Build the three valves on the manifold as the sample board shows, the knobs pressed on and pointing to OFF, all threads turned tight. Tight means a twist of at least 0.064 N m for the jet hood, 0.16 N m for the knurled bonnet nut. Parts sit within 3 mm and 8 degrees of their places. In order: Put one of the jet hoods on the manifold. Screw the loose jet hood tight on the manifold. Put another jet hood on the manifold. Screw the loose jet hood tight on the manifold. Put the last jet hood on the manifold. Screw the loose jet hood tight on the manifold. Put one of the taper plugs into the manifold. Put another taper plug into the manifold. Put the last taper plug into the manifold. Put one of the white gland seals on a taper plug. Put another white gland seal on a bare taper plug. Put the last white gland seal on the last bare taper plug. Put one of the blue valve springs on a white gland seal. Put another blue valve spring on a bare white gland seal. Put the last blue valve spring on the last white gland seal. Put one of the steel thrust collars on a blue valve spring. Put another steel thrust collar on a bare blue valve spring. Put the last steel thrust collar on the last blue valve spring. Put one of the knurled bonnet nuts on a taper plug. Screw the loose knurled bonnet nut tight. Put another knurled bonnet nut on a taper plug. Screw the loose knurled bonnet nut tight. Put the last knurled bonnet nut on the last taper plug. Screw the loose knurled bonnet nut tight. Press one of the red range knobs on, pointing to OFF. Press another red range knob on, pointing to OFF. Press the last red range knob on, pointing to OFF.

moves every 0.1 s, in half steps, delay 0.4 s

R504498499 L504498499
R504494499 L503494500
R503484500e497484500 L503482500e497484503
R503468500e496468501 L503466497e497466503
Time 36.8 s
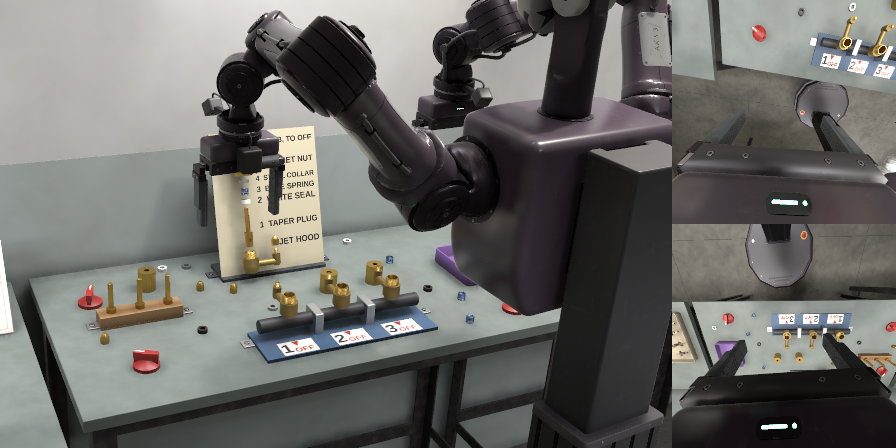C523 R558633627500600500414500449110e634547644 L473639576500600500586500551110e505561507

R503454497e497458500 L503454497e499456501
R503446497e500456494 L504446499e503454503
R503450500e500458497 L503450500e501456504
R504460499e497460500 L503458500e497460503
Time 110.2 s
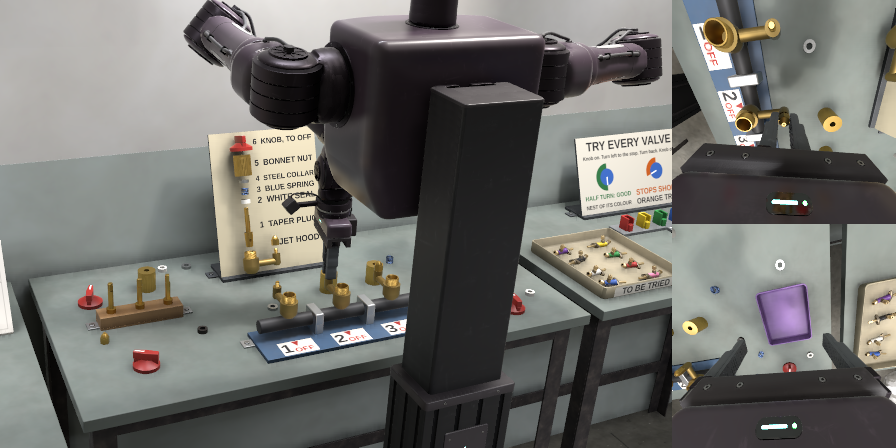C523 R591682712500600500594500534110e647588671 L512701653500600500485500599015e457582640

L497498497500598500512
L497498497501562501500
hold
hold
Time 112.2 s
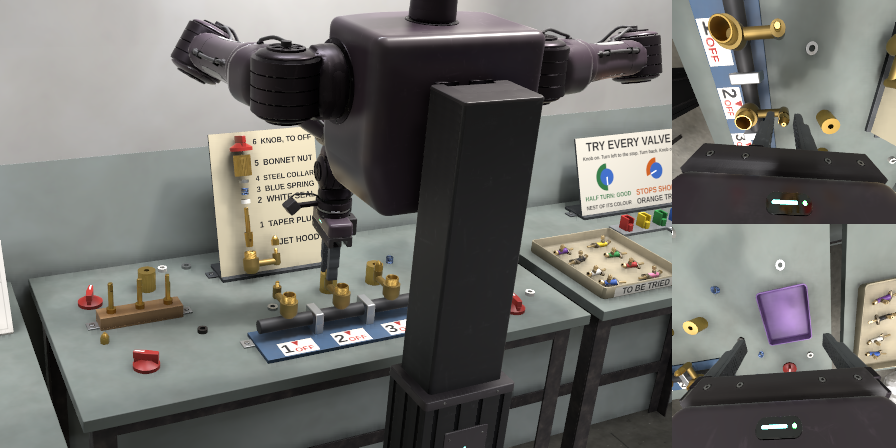C523 R592682712500600500594500534110e647587671 L511700653500600500451500587027e451592636

L500500497500394500500
L501498499501394501500
L497498497501394501500
L497498497500396500500
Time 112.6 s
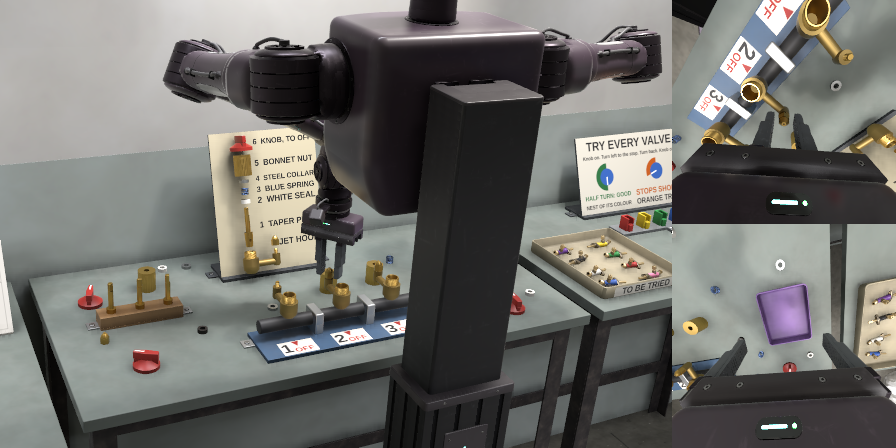C523 R591682712500600500594500534110e647587671 L511700653500600500406500534027e448598634

L500500497500396500500e497514494
L500500497500394500500e501492504
L500500497500394500500e504494504
L501498499500394500500e500494503
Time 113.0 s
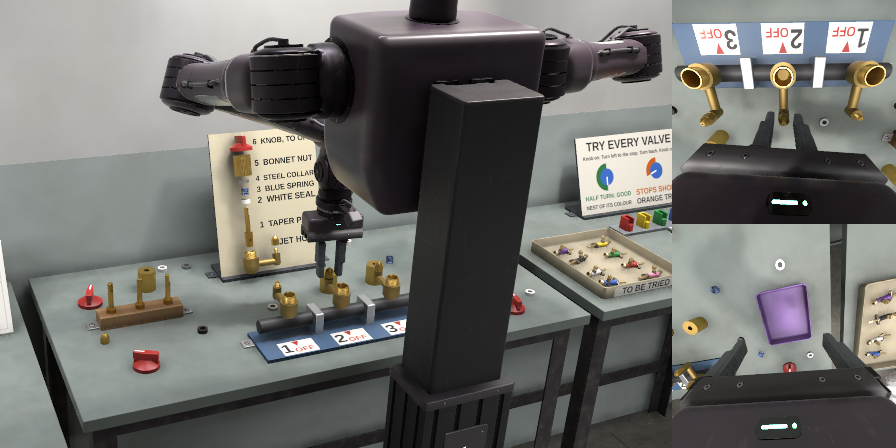C523 R591682712500600500594500534110e647587671 L511700653500600500410500456027e447603631

L500498497500394500500e500502500
L497498497500394500500e500500500
L497500497500394500500e500500500
L499498499500394500500e503496503
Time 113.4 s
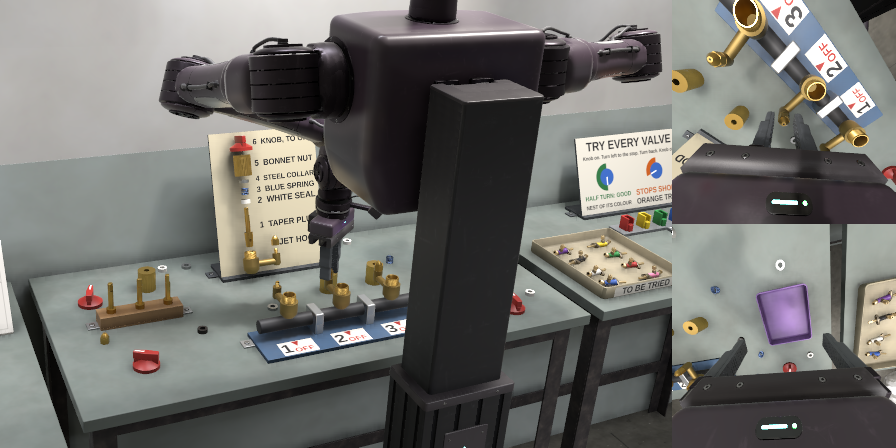C523 R591682712500600500594500534110e647587671 L512701653500600500469500405027e447604631

L500500497500394500500e503498503
L500500497500402500500
L500500497500438500500
L497498497500478500500
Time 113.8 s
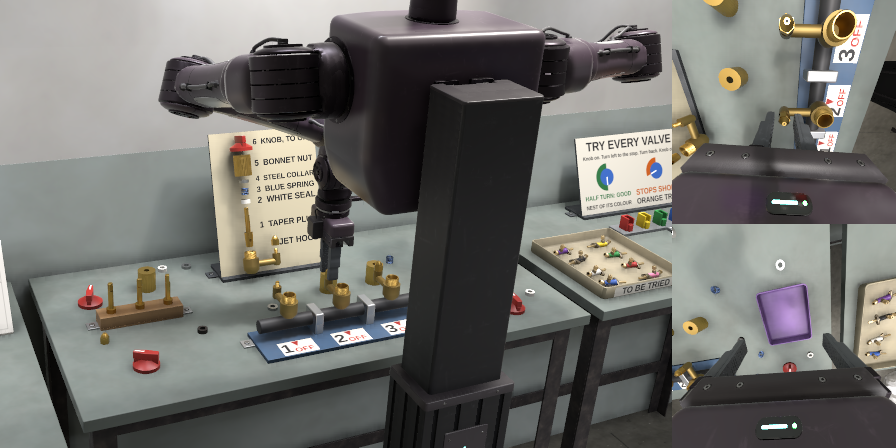C523 R591682712500600500594500534110e647587671 L511700653500600500547500412027e446604631

hold
L500498497500500500483
hold
hold
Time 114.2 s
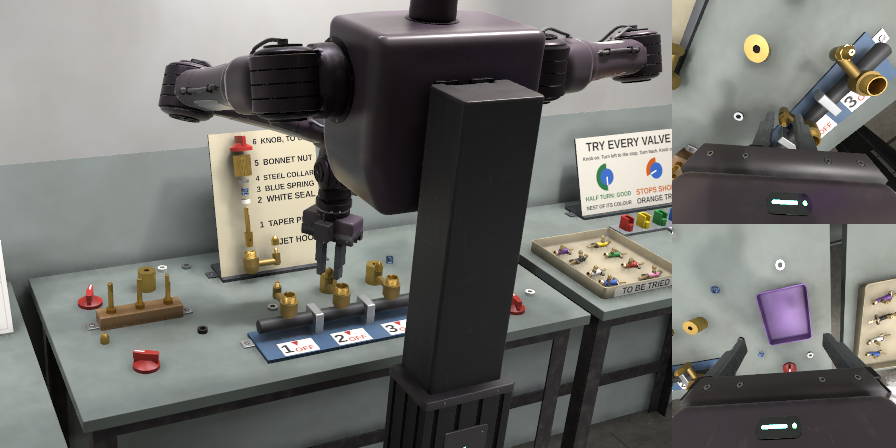C523 R591682712500600500594500534110e647587671 L511700653500600500588500452027e446606630

hold
hold
hold
L497500497500508500494
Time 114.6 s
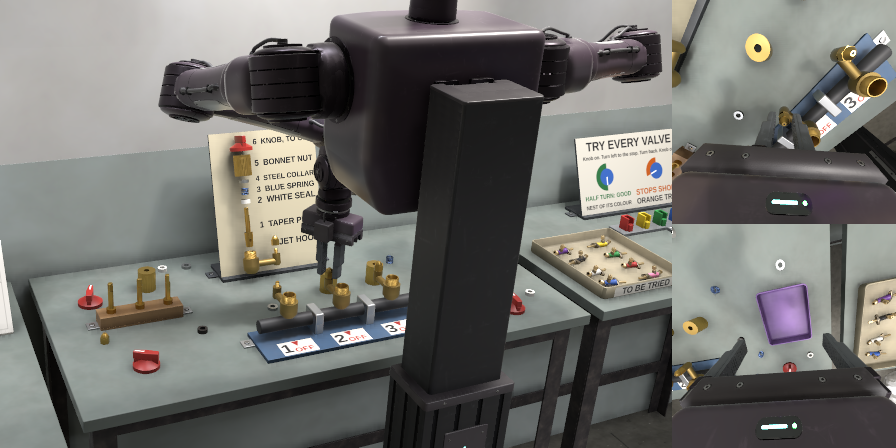C523 R591682712500600500594500534110e647587671 L511700653500600500588500452017e446606630

L499500496500546500500
L500500497500586500500
L500500497500602500500e507468516
L499500499500604500500
L497500497500606500500
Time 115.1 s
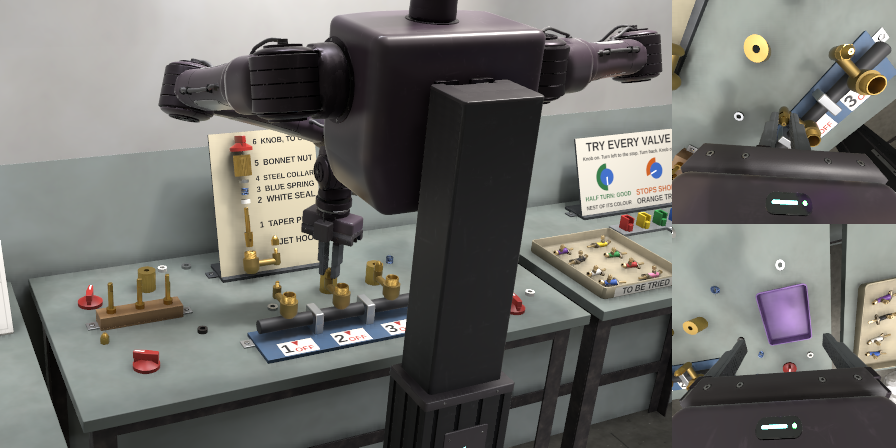C523 R591682712500600500594500534110e647587671 L511700653500600500584500446016e446606630

L497500497500606500500e511468514
L497500497500606500500
L497500497500606500500
L497500497500606500500e517468515
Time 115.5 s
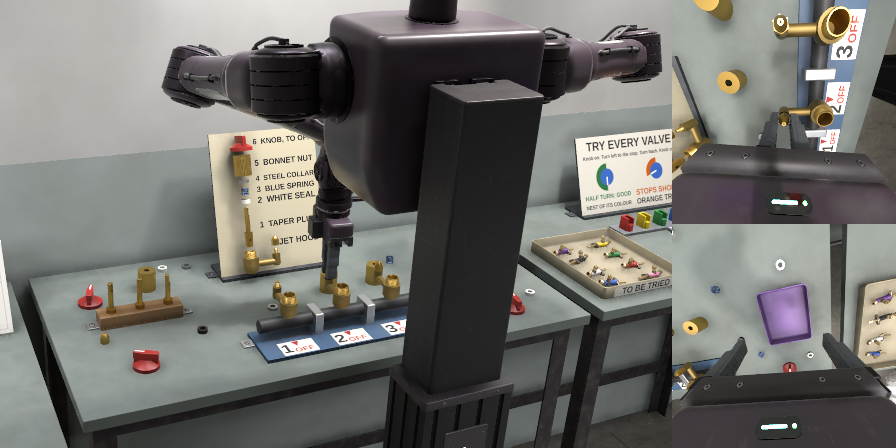C523 R591682712500600500594500534110e647587671 L512700653500600500524500403016e448600633

L499500499500606500500
L499500499503606500500
L499498499503606500500e522462515
L497498497500606500500
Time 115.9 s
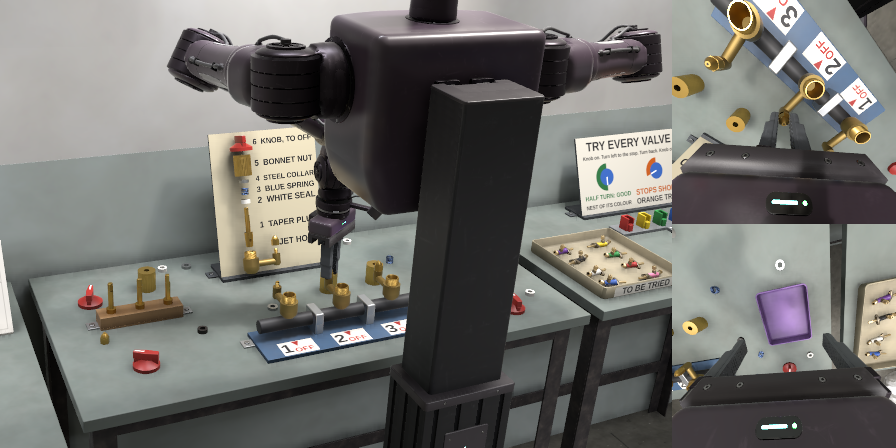C523 R591682712500600500594500534110e647587672 L512700653500600500446500416016e450593636

L497498497500606500500e517478509
L497498497500606500500e510488505
L497498497500606500500e506500503
L497498497500606500500e504500502
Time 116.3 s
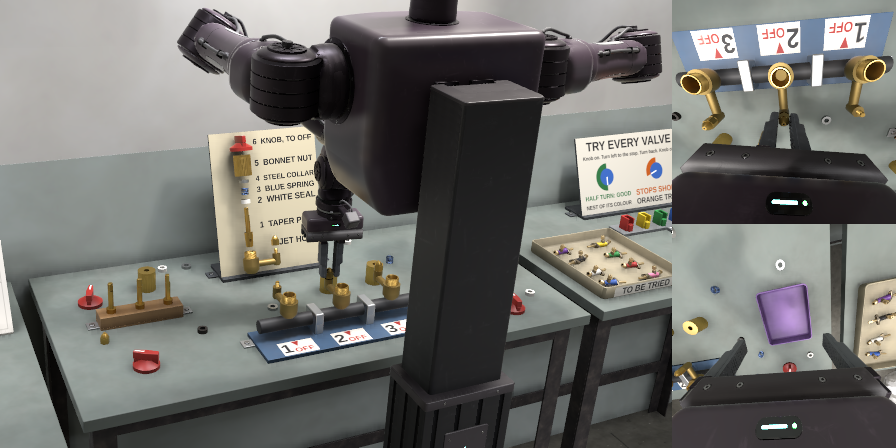C523 R591682712500600500594500534110e647587671 L512700653500600500402500481016e454586639

L497498497500604500500e500500500
L497498497500604500500e500504500
L497498497500606500500e506500503
L497498497500606500500e501502501
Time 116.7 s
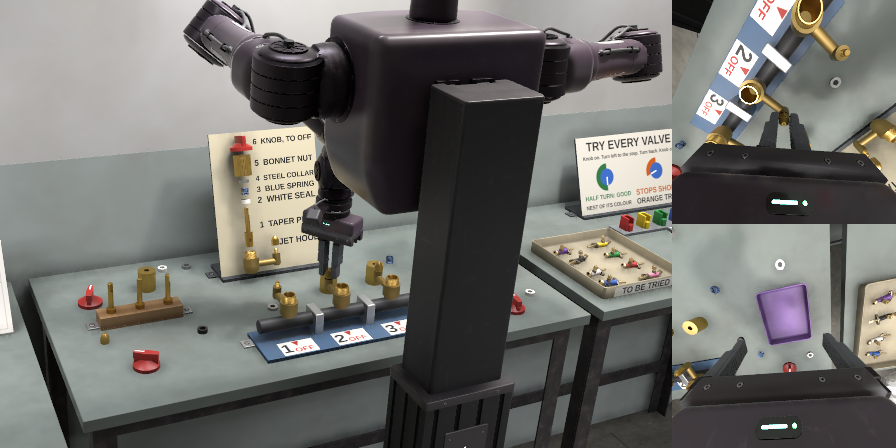C523 R591682712500600500594500534110e647587672 L512700653500600500418500558016e457582640

L497498497500606500500e500498500
L497498497500606500500e500498500
L497498497500606500500
L497498497500606500500
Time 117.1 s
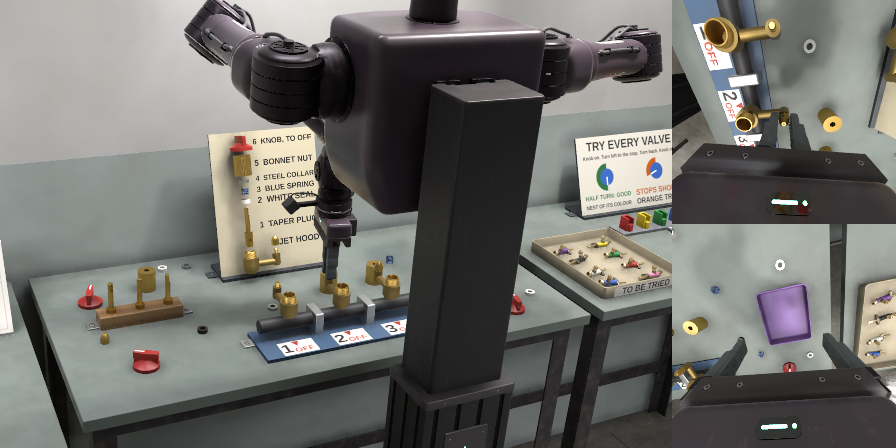C523 R591681712500600500594500534110e647587671 L512701653500600500485500599016e457582640

L497498497501598501511
L497498497501562501500
L497498497500522500500
hold
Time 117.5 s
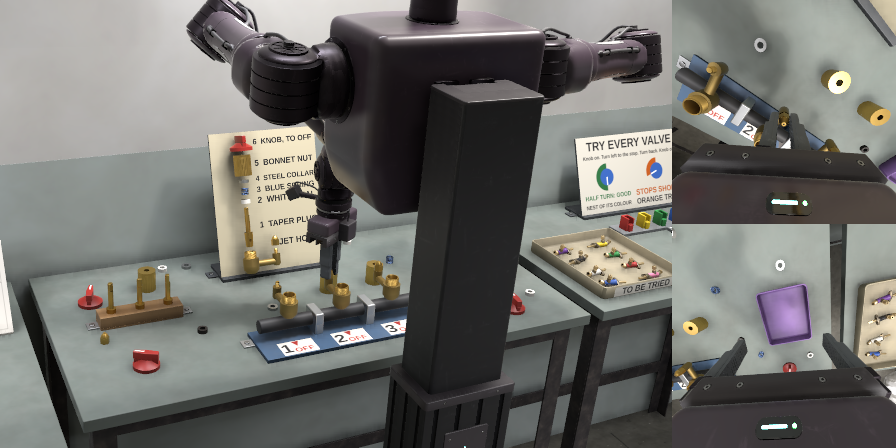C523 R591682712500600500594500534110e647587671 L512701653500600500561500580016e458580641

hold
hold
hold
L503498497500456500500
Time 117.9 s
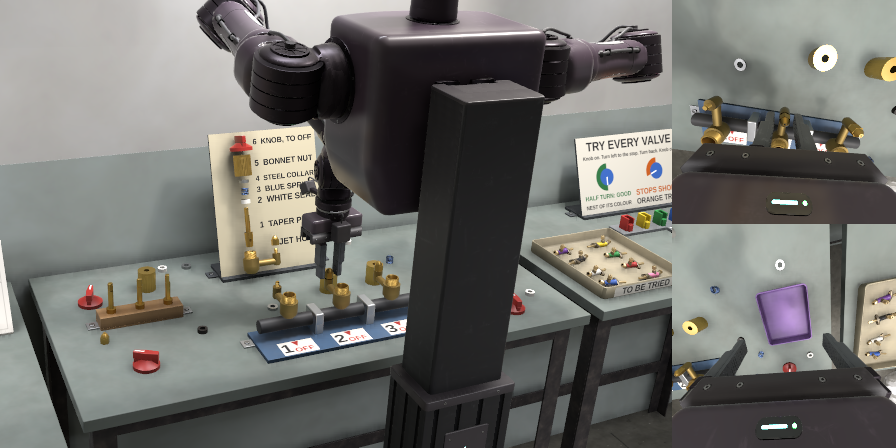C523 R591682712500600500594500534110e647587672 L511700653500600500586500552027e462576642

L500500497500410500500
L497500497500394500500
L497500497501394499500
L499500499501396501500
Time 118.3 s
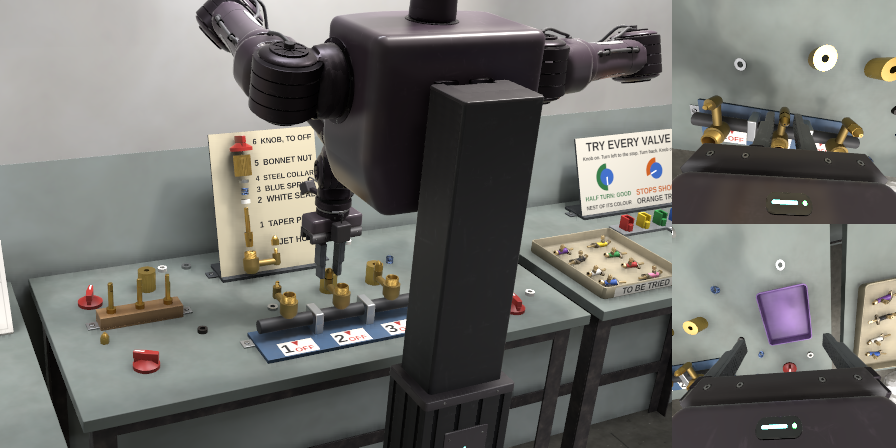C523 R591682712500600500594500534110e647587671 L511700653500600500583500555027e462576642

L500500497500396500500
L501498499500394500500
L500498497500394500500
L500500497500394500500
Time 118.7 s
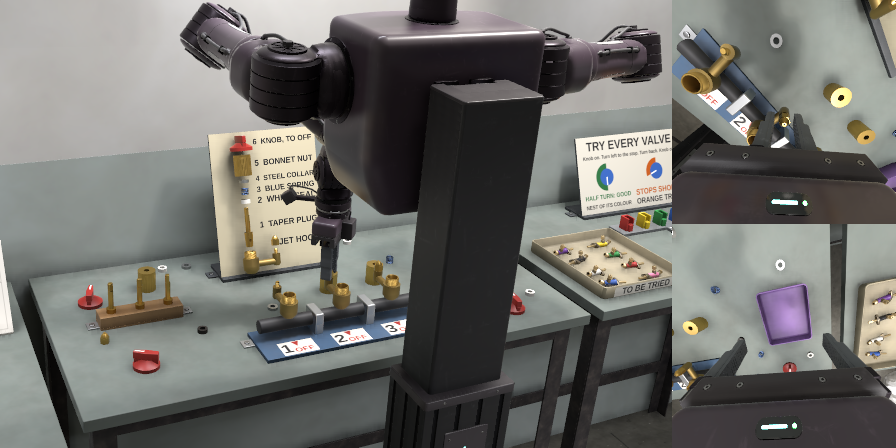C523 R591682712500600500594500534110e647587671 L511701653500600500519500598027e455583639

L497500497500394500500
L499500499501394501500
L499500499501394501500e493526490
L500498497500394500500
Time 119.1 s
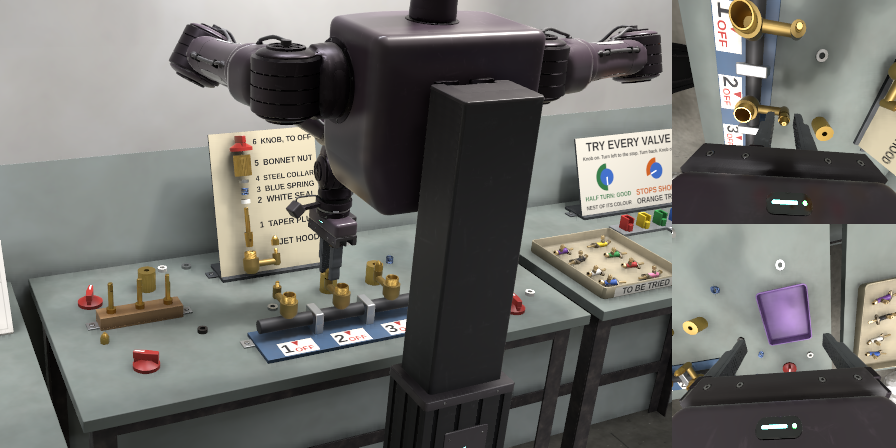C523 R591682712500600500594500534110e647587671 L512700653500600500442500582027e451591637

L500498497500394500500
L499500496500396500500
L500500497500394500500e497522491
L500500497500394500500e504504502
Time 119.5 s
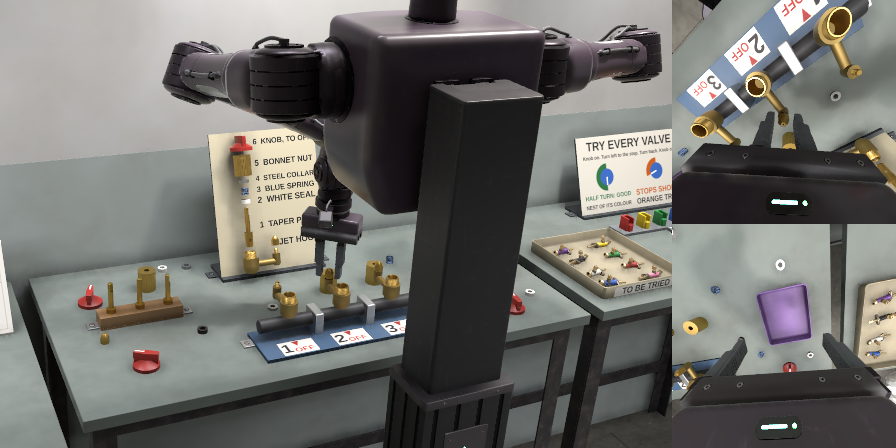C523 R591682712500600500594500534110e647587671 L511701653500600500401500515027e448599634

L499498499501394501500
L499498499501394501500e501500501
L500500497500394500500e501500501
L500500497500396500500e501494504
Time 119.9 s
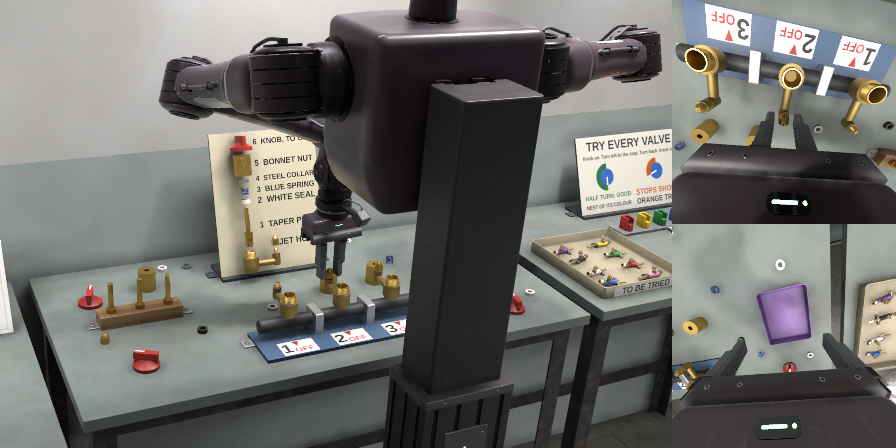C523 R591682712500600500594500534110e647587671 L511701653500600500421500439027e447605631

L500500497500394500500e501500501
L499498499501394499500e501496501
L499498496500394500500e499502499
L500498497500394500500e500502500
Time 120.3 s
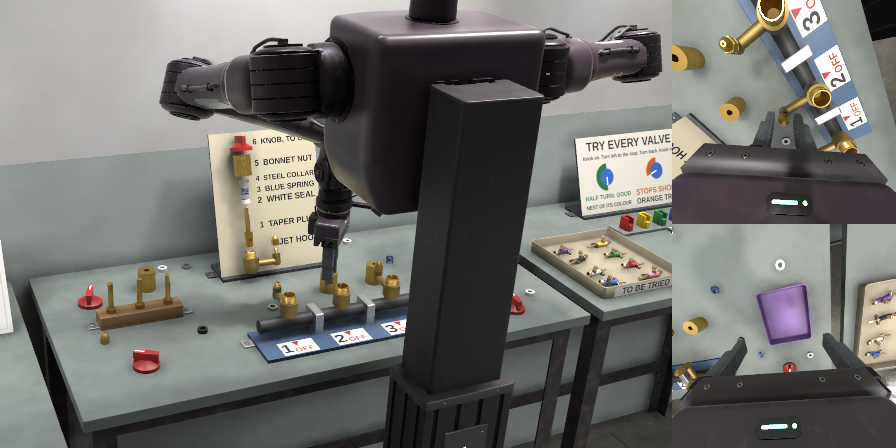C523 R591682712500600500594500534110e647587671 L511701653500600500489500401027e447605631

L500500497500402500500e501500501
L499500499500438500500
hold
hold
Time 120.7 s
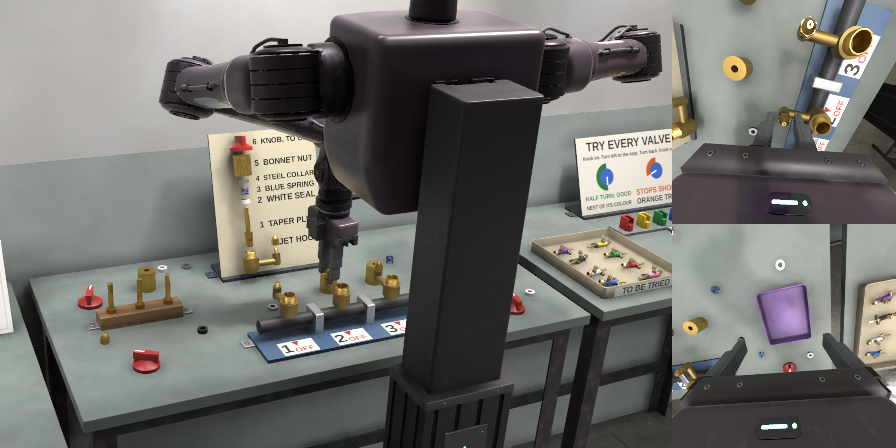C523 R591682712500600500594500534110e647587671 L511701653500600500564500423027e447605631

L500498497500500500483
hold
hold
hold
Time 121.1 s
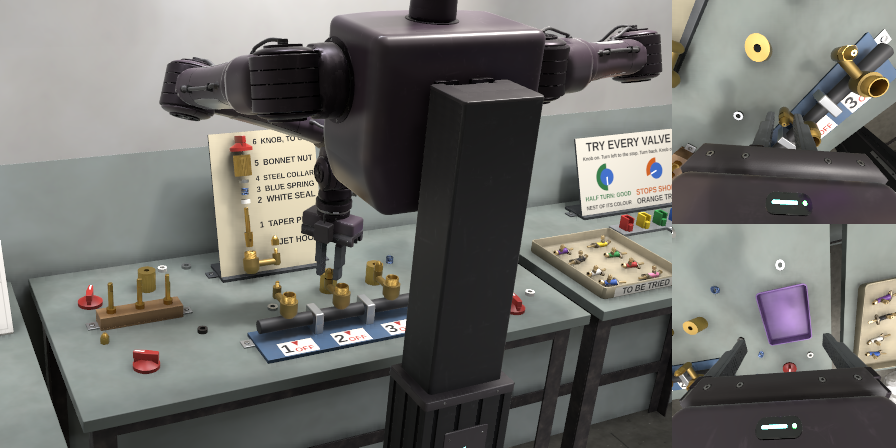C523 R591682712500600500594500534110e647587671 L511701653500600500588500452027e447605631

hold
hold
L499498499501508499500
L499498499501546499494
L499498499500584500500e508472514
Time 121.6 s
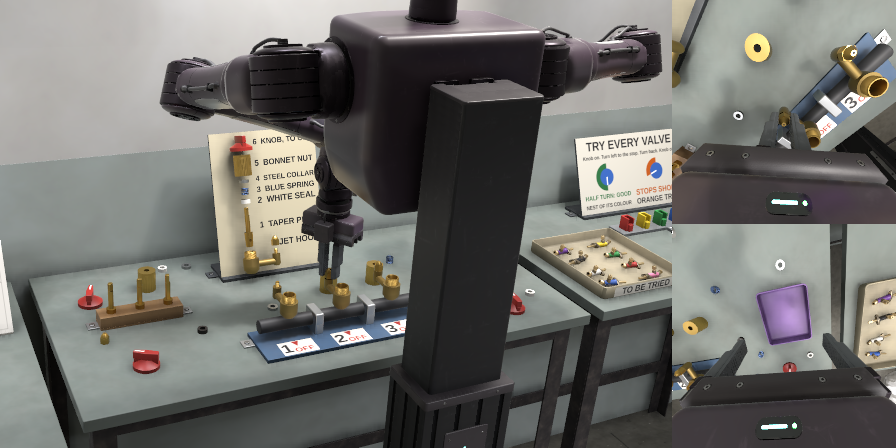C523 R591682712500600500594500534110e647587671 L511701653500600500588500452016e447605631

L497498497500602500500
L497498497500606500500
L497498497500606500500e512466516
L497498497500606500500
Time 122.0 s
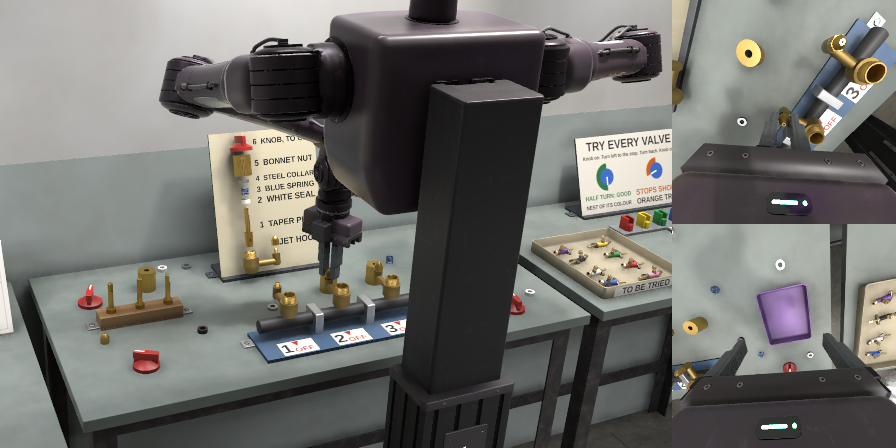C523 R591682712500600500594500534110e647587671 L511701653500600500574500433016e447604631

L499498499501606501500
L499498499501606501500
L499498499500604500500e517464515
L497498497500604500500
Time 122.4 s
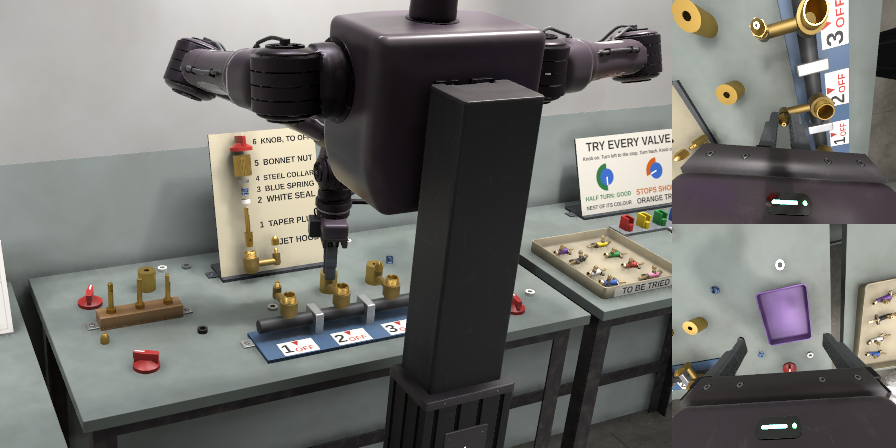C523 R591682712500600500594500534110e647587671 L512701653500600500503500400016e449597634

L497498497501606501500
L497498497500606500500e524462513
L497498497500606500500e518474510
L497498497501606501500e511488506
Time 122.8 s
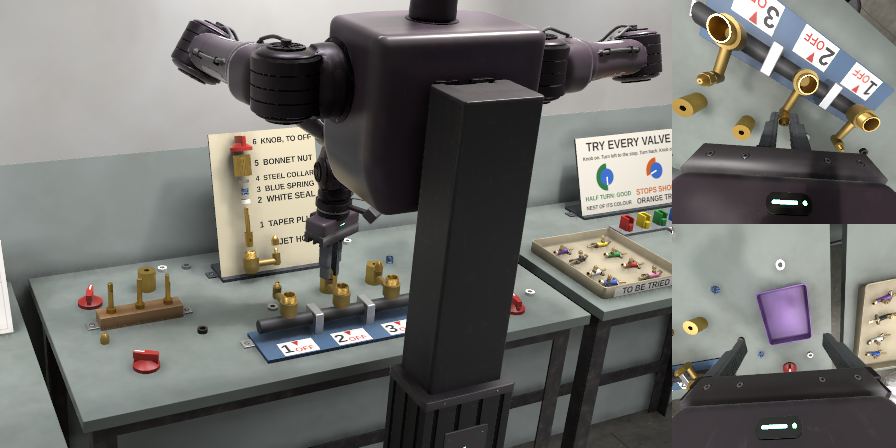C523 R591682712500600500594500534110e647587671 L512701653500600500430500428016e452590637

L497498497500606500500e500498500
L497498497500606500500e500498500
L497498497500606500500e501500501
L497498497500606500500e501502501
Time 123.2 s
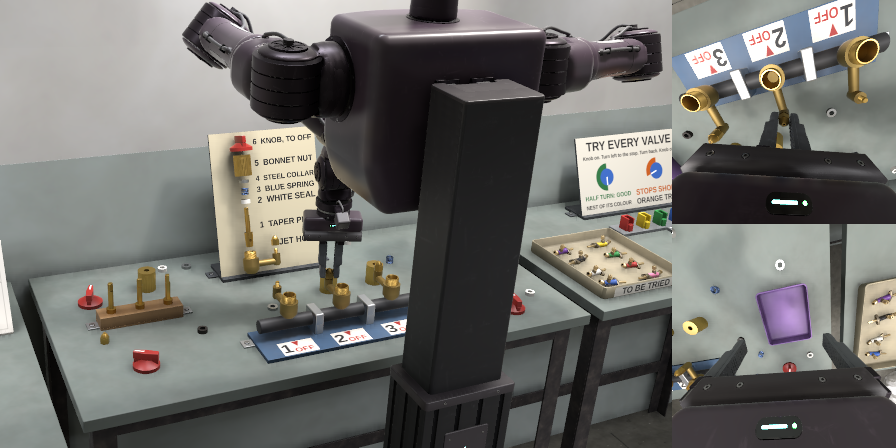C523 R592682712500600500594500534110e647587672 L512701653500600500400500500016e456583640

L497498497501606499500e504496502
L497498497500606500500e500500500
L497498497500606500500e504500502
L497498497500606500500e501500501
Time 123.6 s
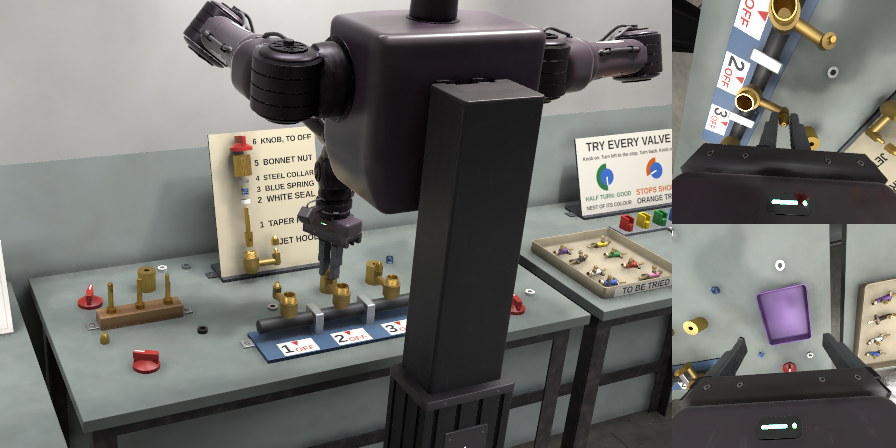C523 R591681712500600500594500534110e647587671 L512701653500600500431500573016e457583640

L497498497500606500500e501504501
L497498497500606500500e504498502
L497498497501606501500
L497498497501598501511
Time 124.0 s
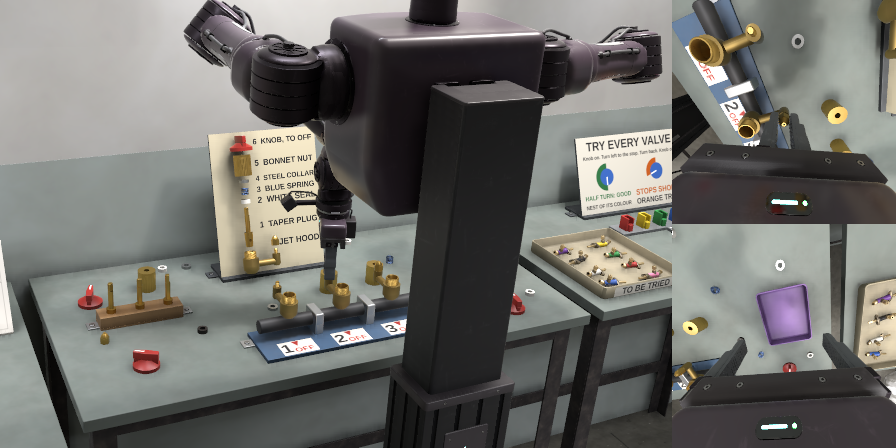C523 R591682712500600500594500534110e647588671 L512701653500600500505500600016e457582640

L497498497500562500500
hold
hold
hold
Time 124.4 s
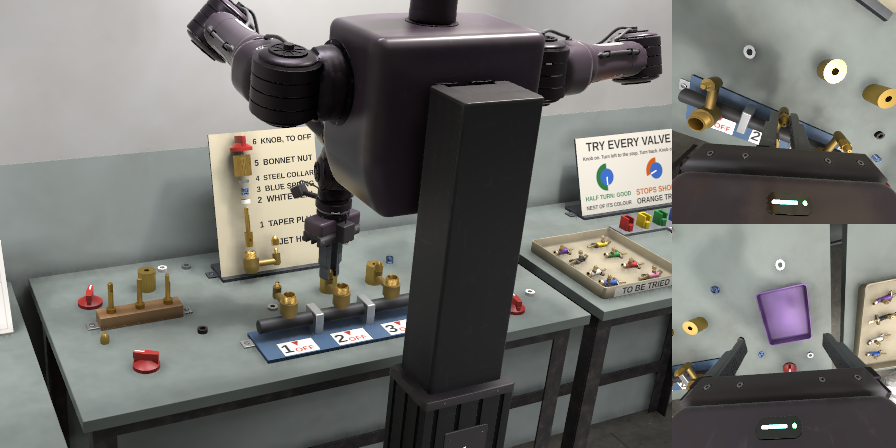C523 R591682712500600500594500534110e647588671 L512701653500600500575500566016e458581641

hold
L503498497
hold
hold
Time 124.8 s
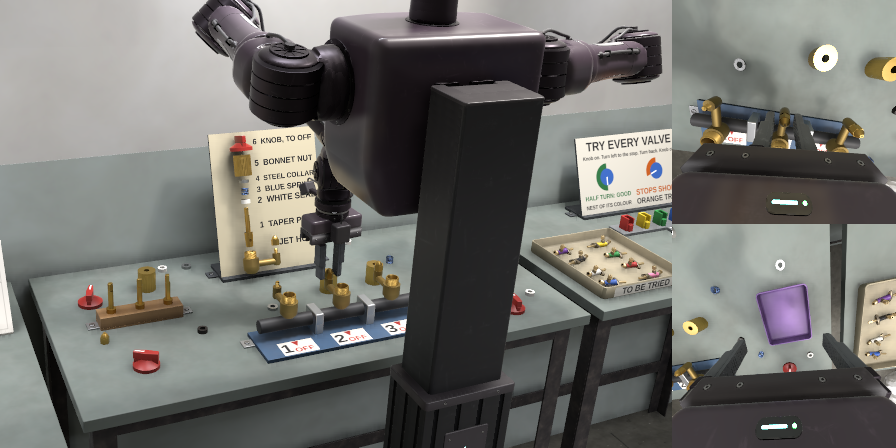C523 R591682712500600500594500534110e647588671 L511701653500600500586500552027e460578641

hold
hold
L499500499500456500500
L500500497500410500500
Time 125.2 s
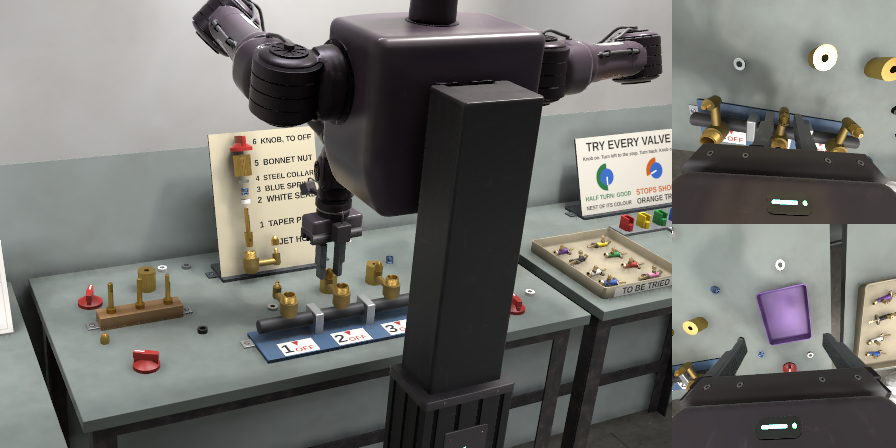C523 R591682712500600500594500534110e647588671 L511701653500600500585500552027e460578641

L499500496500396500500
L497498497500394500500
L499498499500394500500
L500500497501394501500
L500500497501394501500
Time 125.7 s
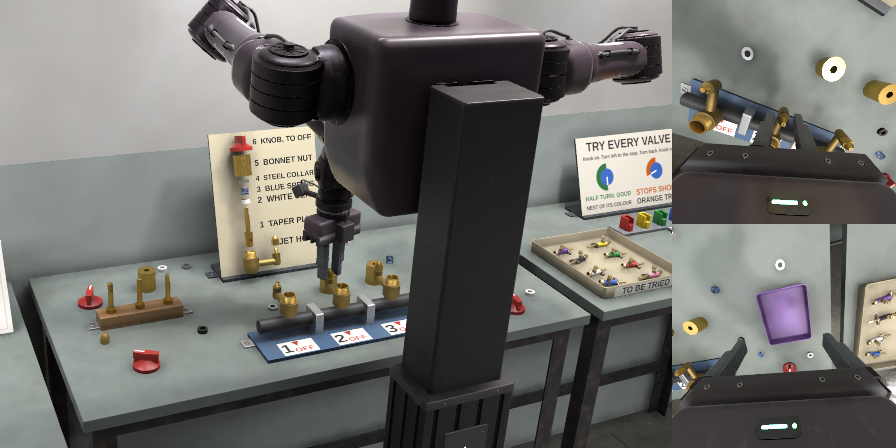C523 R591682712500600500594500534110e647588671 L512701653500600500564500577027e458581640

L499498499500394500500
L500498497500394500500
L500500497500394500500
L500500497501394499500
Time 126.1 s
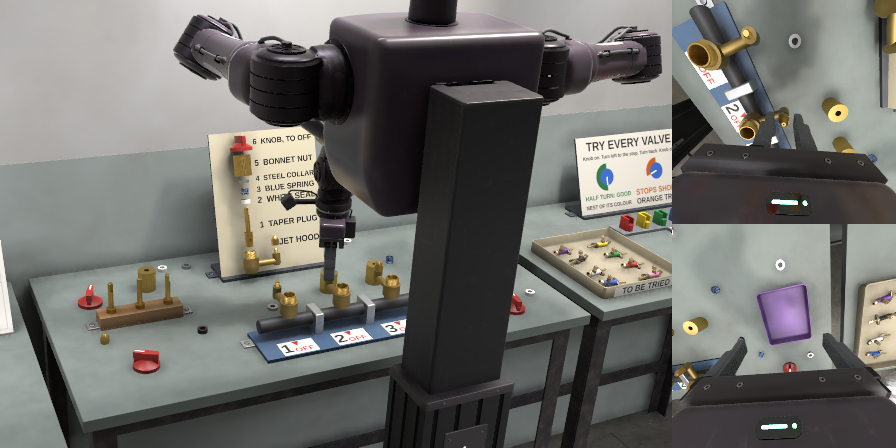C523 R591682712500600500594500534110e647588671 L511701653500600500489500599027e452589638

L499500499500396500500e490526487
L500500497500396500500
L500500497501394501500
L500500497501394501500
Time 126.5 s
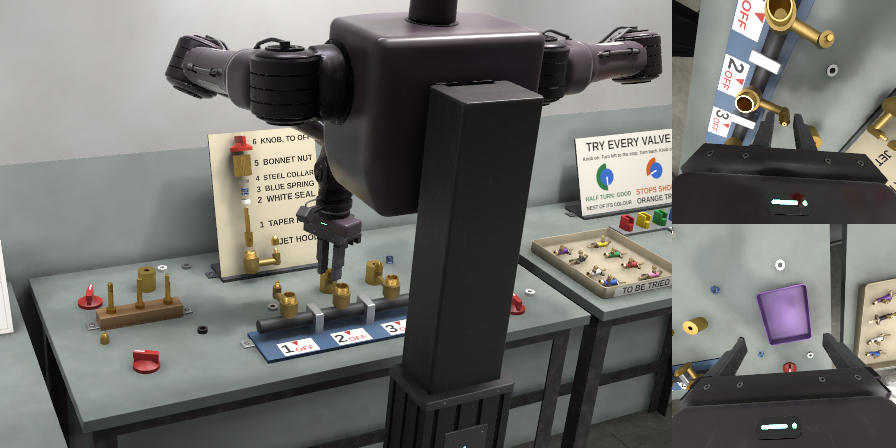C523 R591682712500600500594500534110e647588671 L512701653500600500420500561027e449597635

L499498499500394500500e501506499
L497498497500394500500e501498501
L500498497500394500500e501500501
L500500497500394500500e500502500
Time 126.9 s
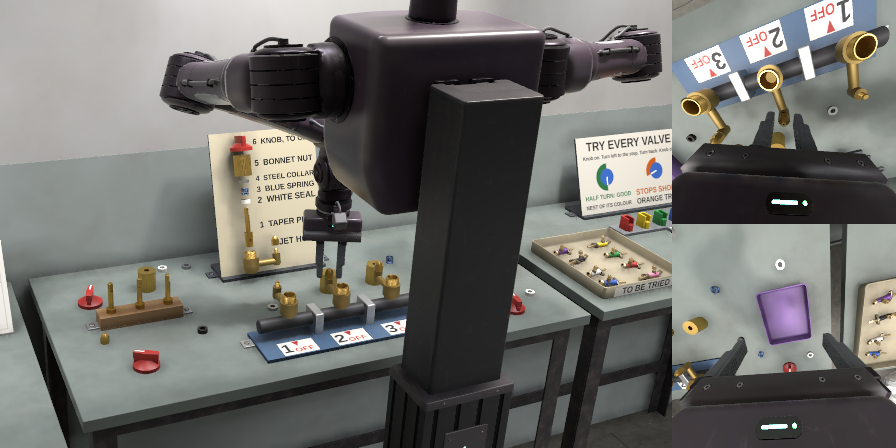C523 R591682712500600500594500534110e647587671 L511701653500600500401500485027e447604631

L499500499500394500500e501498501
L500500497500394500500e501498501
L500498497500394500500e503498503
L500498497500394500500e501500501
